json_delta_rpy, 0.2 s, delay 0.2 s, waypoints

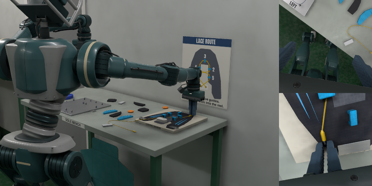R 559 -498 33, 0 0 -100, 39 92 -1, 8. L 352 5 288, 0 0 -100, 0 -100 0, 110. Base. Camera -1119 -823 544, 91 34 -23, 35 -94 0

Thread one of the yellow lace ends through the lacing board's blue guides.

{"right": {"position": {"x": -8.3, "y": 3.7, "z": 1.0}, "rotation": {"roll": 0.1, "pitch": 0.6, "yaw": -0.5}, "grip": 0.12}, "left": {"position": {"x": 0.0, "y": 0.0, "z": -0.1}}, "base": {"forward": 0.1, "left": -0.2, "turn_left": 0.0}}
